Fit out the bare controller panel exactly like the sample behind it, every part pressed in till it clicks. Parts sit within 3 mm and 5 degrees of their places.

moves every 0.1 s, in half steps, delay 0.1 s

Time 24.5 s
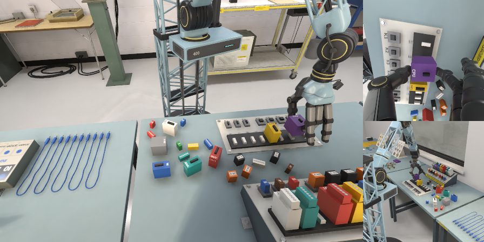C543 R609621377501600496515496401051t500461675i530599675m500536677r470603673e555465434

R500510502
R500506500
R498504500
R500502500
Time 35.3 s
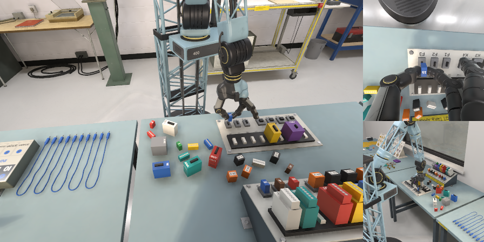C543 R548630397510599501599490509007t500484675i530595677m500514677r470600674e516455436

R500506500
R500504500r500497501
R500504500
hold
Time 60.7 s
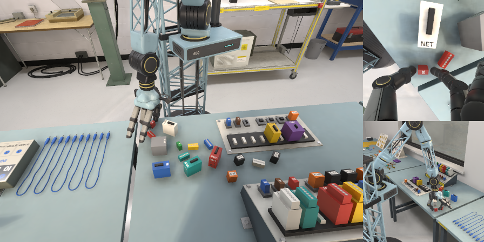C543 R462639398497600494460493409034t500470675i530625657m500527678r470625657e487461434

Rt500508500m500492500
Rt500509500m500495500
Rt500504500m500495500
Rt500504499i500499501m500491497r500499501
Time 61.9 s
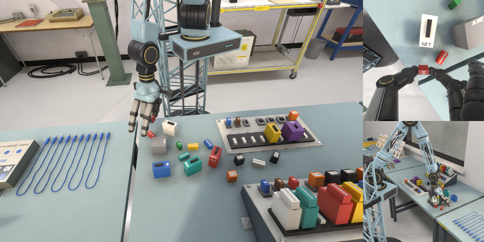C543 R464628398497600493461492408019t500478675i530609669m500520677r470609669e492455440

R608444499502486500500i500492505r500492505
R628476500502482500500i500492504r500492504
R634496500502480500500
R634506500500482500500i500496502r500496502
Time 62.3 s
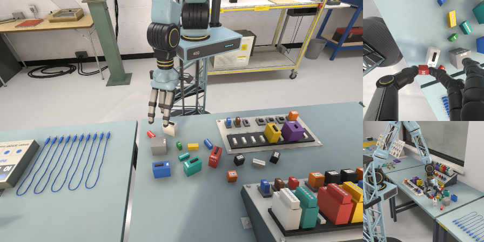C543 R486618398498600493470492405019t500478675i530599674m500520677r470599674e508447451

R634508500500482500500i500496502r500496502
R634506500500482500500
R634506500500482498500
R634508500500482498500
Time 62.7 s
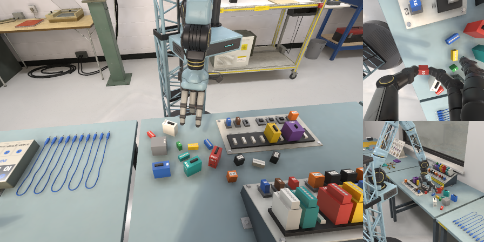C543 R513620398498600493483492402019t500478675i530595676m500520677r470595676e522446452

R634508502500480498500
R634506500500480498500
R634506500500482498500
R630508500500482498500
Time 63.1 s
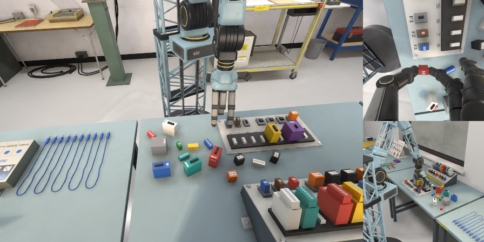C543 R540621399499600492496492400019t500478675i530595677m500520677r470594677e536447453

R624514500500484500500
R602518499500486500500
R578520500500488498500
R550522500500492498500
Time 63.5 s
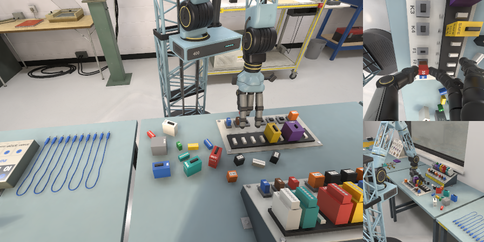C543 R563624399499600493507493400019t500478675i530595677m500520677r470594677e550451453

R532522498500496498500
R516522499
R506520500
R500514500
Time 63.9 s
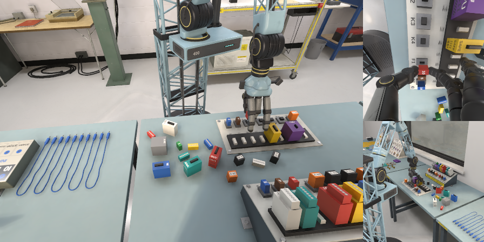C543 R569629399500600493509493401019t500478675i530595677m500520677r470594677e555454450

R500510500
R500506500
R500504500
R500502500
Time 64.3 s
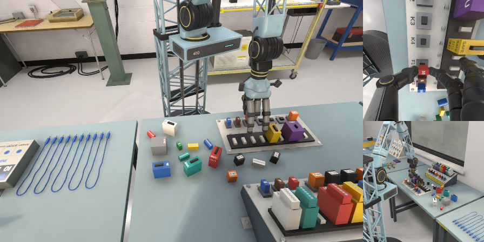C543 R569631399500600493509493401019t500478675i530595677m500520677r470594677e556456448

R500502500
hold
hold
hold
R500504502502498500500
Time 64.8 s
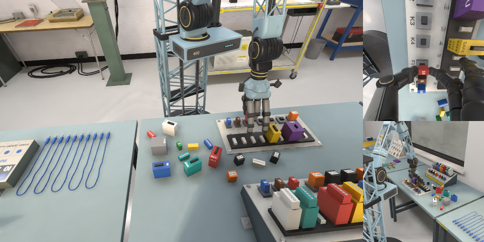C543 R569631399500600493509493401019t500478675i530595677m500520677r470594677e556456448

R500510502
R500514502
R500514502
R500514502
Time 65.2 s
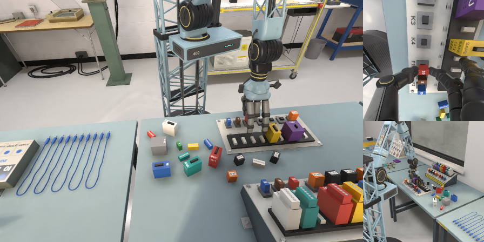C543 R569633399501600494510494401019t500478675i530595677m500520677r470594677e556457446

R500516500
R500520500
R500522500
R500520500
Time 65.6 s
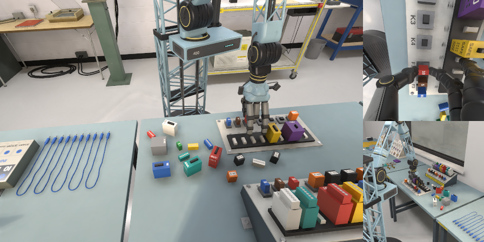C543 R569635399501600493510493401018t500478675i530594677m500520677r470594677e557458444

hold
hold
hold
R500508500t500516494m500475490
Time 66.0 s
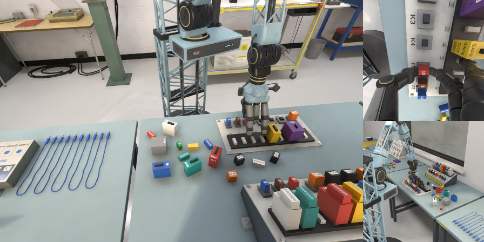C543 R569636399501600493510493401019t500478675i530594677m500520677r470594677e557459443

R500506500t500501500m500499500
R500506500t500499500m500500501
R500504500m500499500
R500500500t500499500m500499500
R498490500m500500499
R498472500t500496500i500502499m500504499r500502499
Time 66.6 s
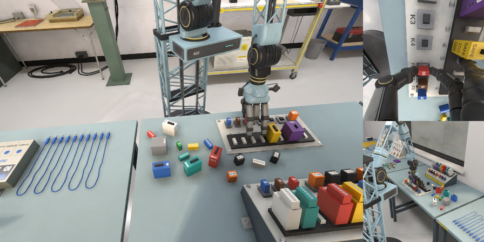C543 R570636399501600494510494401023t500476675i530594677m500522678r470594677e557459443

R492454496500496500500t500490500i500516491m500510499r500516491
R463444486498482500500t500486501i500520488m500513500r500520488
R429448475498468500500t500486501i500519488m500513501r500519488e439466521
R406464466498458500500t500487501i500514490m500511501r500514490e436478505
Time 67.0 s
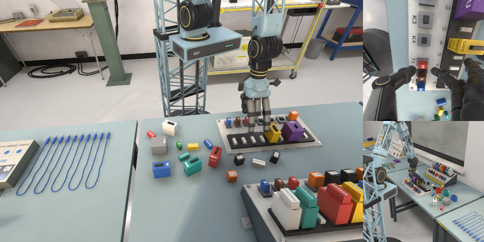C543 R567628398501600493515493401040t500468675i530607670m500531677r470607670e552454449

R404480465500456500500t500488500i500510492m500510500r500510492e441488491
R406490464500458500500t500492500i500507494m500507500r500507494e445496483
R406494464498458498500e447498481
R406496466498458498500m500502500e447502479
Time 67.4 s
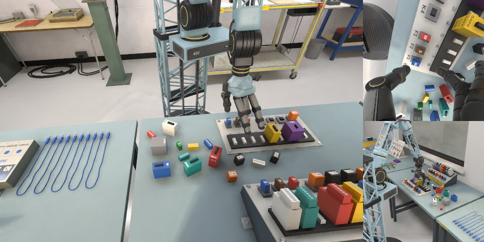C543 R548623391503600493543492410067t500454676i530622659m500544678r470622659e540451448

R406496466498458500500e449504478
R404496465498458500500e453506478
R404496467498456498500e459508478
R404496467498456498500e463512476
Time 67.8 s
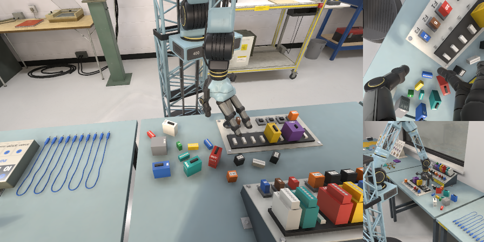C543 R529622384506600493567490427070t500452676i530624657m500546678r470624657e529451444

R404496465498456498500r500501500e453512476
R402496463498456498500
R394496461500452498500
R390494459500450498500
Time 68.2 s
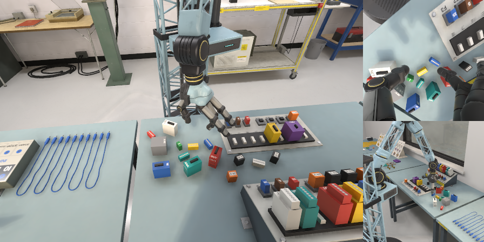C543 R510621377510599494586488451070t500452676i530624657m500546678r470625656e519454439

R384496458500448498500
R384498458498448498500
R398500463498456498500e435528475
R422504470500466498500
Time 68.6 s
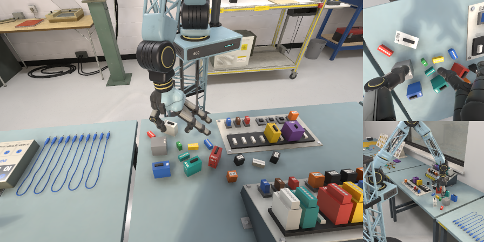C543 R487620369513599498598487486070t500452676i530624657m500546678r470625657e502458433

R449506480500476500500
R465510486500484500500
R482512495500492500500
R492512496
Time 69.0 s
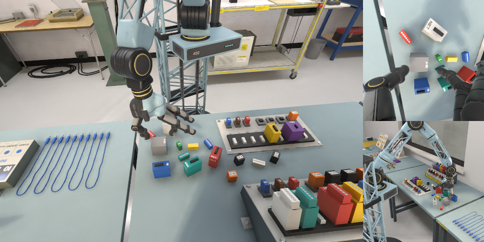C543 R475621364515599501599485505070t500452676i530624657m500546678r470625657e494463429

R498510498
R498508500498500500500
R500506500
hold
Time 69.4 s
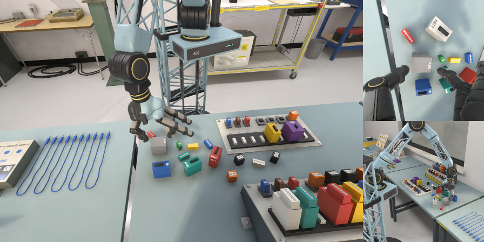C543 R474624363515599501599485506070t500452676i530624657m500546678r470625657e492464428

R502500500
hold
hold
R500514500t500501500m500499500
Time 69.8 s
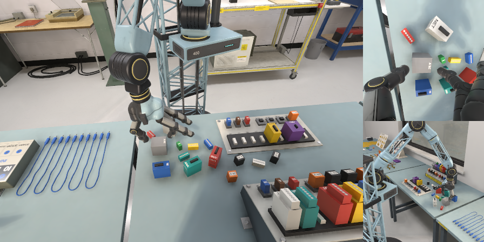C543 R474624363515599501599485506070t500452676i530624657m500546678r470625657e492464428

R500530502t500506499i500498502m500492499r500499501
R500544502t500501500i500501500m500499500r500500499
R500542500500502500500t500505500i500500501m500494500r500499500
R502532502t500499500i500501499m500502500r500501499
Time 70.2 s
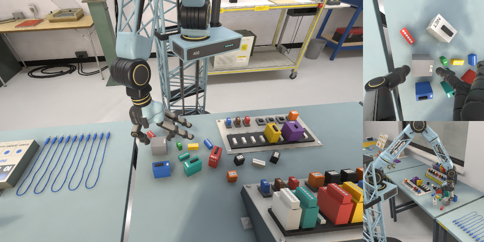C543 R474629364515599501599485506063t500455676i530624658m500541678r470624657e491467425

R500516500500500500500m500502500r500505496
R500506502i500502498r500505496
Ri500504496r500502498
hold
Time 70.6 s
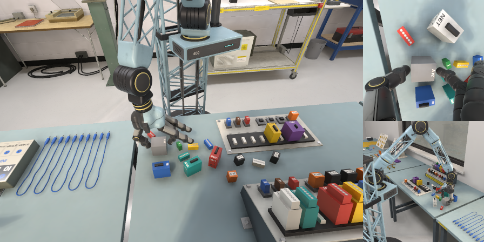C543 R474633364515599501599485506065t500455676i530621660m500543678r470624658e489470423

Rr500501499
Ri500503497
Rt500503500m500497500r500502498
Rt500507500i500503497m500495500
Rt500506500
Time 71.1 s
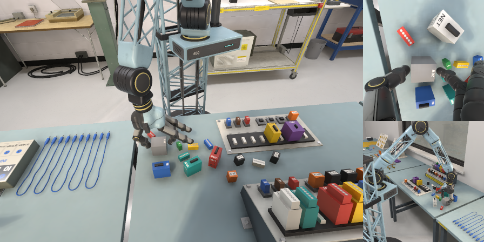C543 R474634364515599501599485506065t500454676i530621660m500543678r470623659e489470423

Rt500505500m500495500
Rt500499500m500495500
Rt500505499i500503497m500492499
Rt500519496i500500499m500473493r500499500
Rt500531490i500497502m500457483r500496503
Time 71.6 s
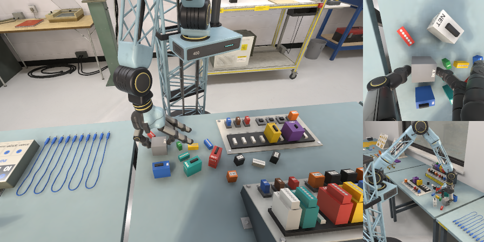C543 R474634364515599501599485506055t500459676i530621661m500537678r470622660e489470423

R500486500t500534488i500495504m500453479r500493505
R502466500t500534488i500495504m500453479r500495504
R522444501500494500500t500532490i500497502m500454481r500497502
R556434505500482500500t500531490i500497502m500455482r500499501
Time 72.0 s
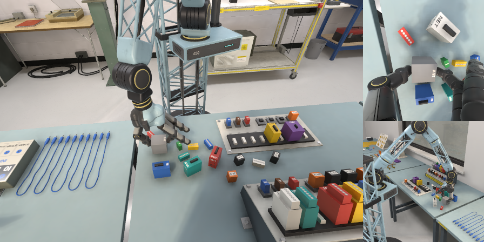C543 R474630364515599501599485506051t500461675i530611668m500536678r470610669e490468425

R594440507500470500500m500456482e558458533
R619454510500464500500t500530491i500497502m500457483r500497502e563466527
R631468512502462500500i500497502r500498501e563474521
R635476514502460500500e559480519
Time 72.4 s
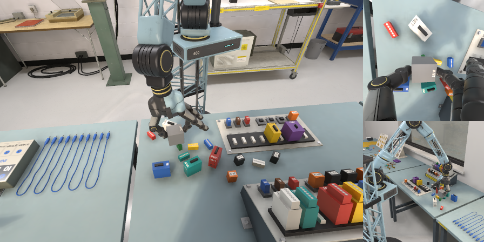C543 R493619366514599504595485526051t500461675i530608670m500536678r470608670e500460431

R635476512500460500500t500529491m500458483r500498501e557482517
R635476512500460500500m500458484r500496502e555484515
R635476514502460498500e553488513
R635478514502460498500r500496502
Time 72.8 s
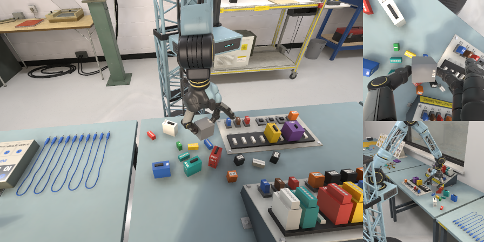C543 R520614368512599508584486552051t500461675i530606671m500536678r470604672e512456435

R635476512500460498500r500496502
R633476512500460500500
R633478512500460500500r500496502
R635478512500460500500
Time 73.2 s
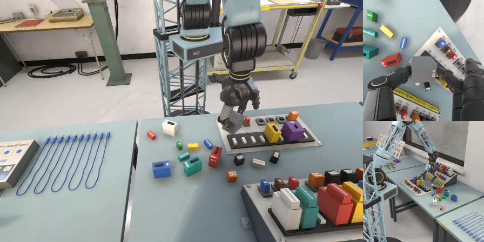C543 R547610371509599511566486573051t500461675i530606671m500536678r470600674e522454438

R635478514500460498500
R635476514500460498500r500498501e554506501
R635476512500460498500
R637476511500460500500
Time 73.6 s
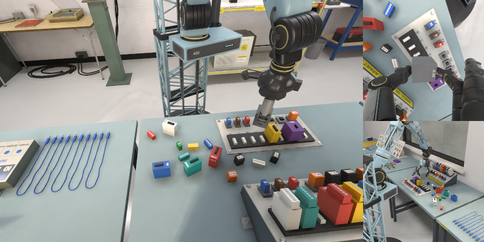C543 R574605374506599513543485589051t500461675i530606671m500536678r470597675e532455438

R635478514500460500500
R635480514500460500500
R631492514500460498500
R623510512500464498500
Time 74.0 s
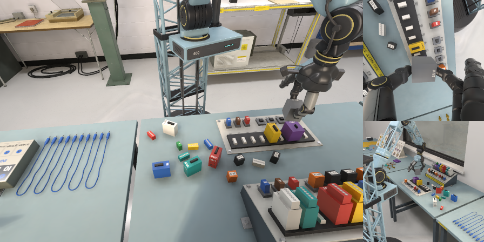C543 R602601377502599514517485598051t500461675i530606671m500536678r470597676e543458437

R601534509500468498500e561544473
R576556506500474500500
R548574506500482500500
R528586503500488498500
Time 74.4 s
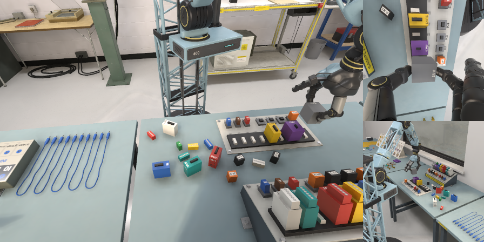C543 R621609379498599515495485599051t500461675i530606671m500536678r470597676e555467432

R514578501500492498500
R506556502498496498500
R500532500
R498516500
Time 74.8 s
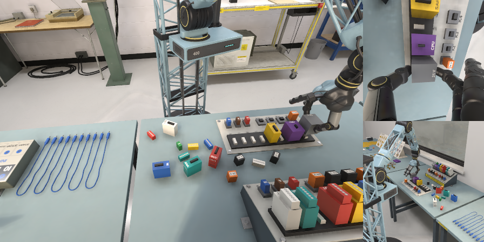C543 R624623379498599515490485598051t500461675i530606671m500536678r470597676e561476425

R498508500
R500504500
R500502500
R500502500
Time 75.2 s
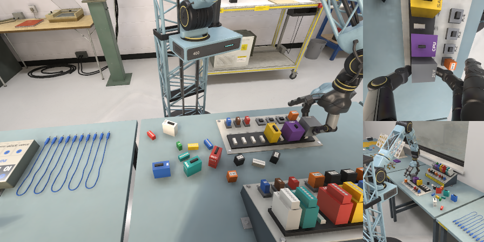C543 R624625379498599514491486598051t500461675i530606671m500536678r470597676e562477425

hold
hold
hold
R496502500
R494506500
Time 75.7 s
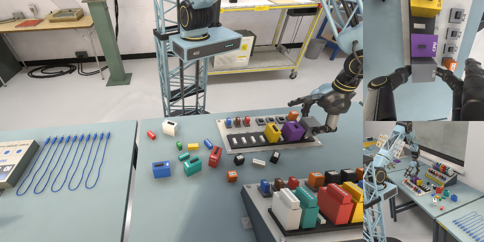C543 R624626379498599514491486599051t500461675i530606671m500536678r470597676e562477424

R494506500
R496506500500498500500
R496506500
R498510500
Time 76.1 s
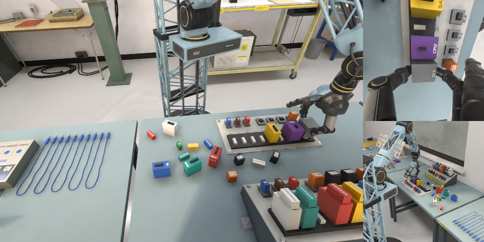C543 R623627379498599514490486598051t500461675i530606671m500536678r470597676e562478424

R500514500
R500516502
R498520500
R498522500
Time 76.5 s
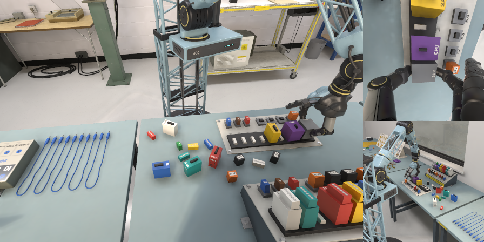C543 R623629379498599514490486598051t500462675i530606671m500536677r470597676e562479423

R498520502
R500516502
hold
Rt500529491m500457483r500499500
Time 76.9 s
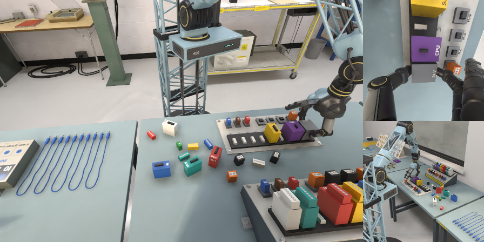C543 R623630379499599514490486598051t500462675i530606671m500537677r470596676e562480422

hold
R498512502t500515497m500477494
R498510502t500500501m500500501r500501500
R498508502t500499500
R498506502m500499500
R500498502t500500499m500499500
R500494502t500500499m500500499
